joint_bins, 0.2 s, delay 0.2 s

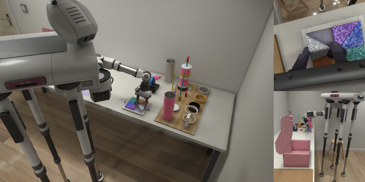R joints -91 91 107 120 76 81 108, 530 159 40, -25 -28 -93, -74 67 -1, 55. Torso joints 668. Base. Camera 195 -863 1003, 22 76 -61, 96 -28 0

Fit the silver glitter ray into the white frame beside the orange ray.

129 128 128 127 128 128 128 115 128 128 128 128
